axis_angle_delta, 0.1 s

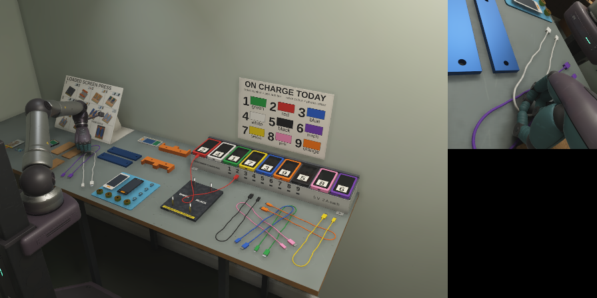R 519 263 816, 0 0 -100, -68 -73 0, 0, tips 18 40 106, 19 50 108, 6 44 66, -9 40 59, -21 40 54. Base. Camera -620 -1150 1802, 76 42 -49, 49 -87 0

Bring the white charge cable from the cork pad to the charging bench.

position: -0.1 0.0 0.4; thumb: 0.4 2.2 -1.7; index: 0.6 -2.0 -1.7; middle: 0.0 0.0 -0.3; ring: 0.0 0.0 -0.1; little: 0.0 0.1 -0.2
